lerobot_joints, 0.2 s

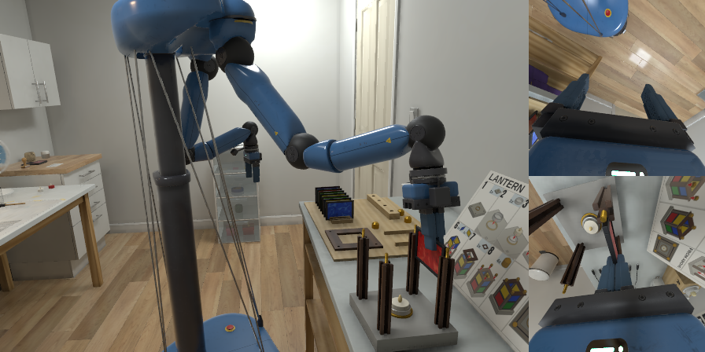R joints 65 37 71 -9 -96 39, 301 -783 191, -6 -25 -97, 96 -28 1, 5. L joints 9 -25 134 0 -109 -9, 271 244 110, 0 0 -100, 0 100 0, 94. Torso joints 795. Base. Camera -248 -1283 512, 34 91 -24, 93 -36 -5
{"right_j1.pos": 65.3, "right_j2.pos": 37.4, "right_j3.pos": 70.7, "right_j4.pos": -9.4, "right_j5.pos": -96.2, "right_j6.pos": 39.2, "right_grip.pos": 5, "left_j1.pos": 8.6, "left_j2.pos": -25.0, "left_j3.pos": 134.1, "left_j4.pos": 0.1, "left_j5.pos": -109.1, "left_j6.pos": -8.8, "left_grip.pos": 100, "t1.pos": 794.9, "forward.pos": 0.0, "left.pos": 0.0, "turn_left.pos": 0.0}

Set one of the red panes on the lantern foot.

{"right_j1.pos": 65.2, "right_j2.pos": 36.2, "right_j3.pos": 64.5, "right_j4.pos": -9.3, "right_j5.pos": -88.7, "right_j6.pos": 40.5, "right_grip.pos": 1, "left_j1.pos": 8.6, "left_j2.pos": -25.0, "left_j3.pos": 134.1, "left_j4.pos": 0.1, "left_j5.pos": -109.0, "left_j6.pos": -8.8, "left_grip.pos": 100, "t1.pos": 794.9, "forward.pos": 0.1, "left.pos": 0.0, "turn_left.pos": 0.0}
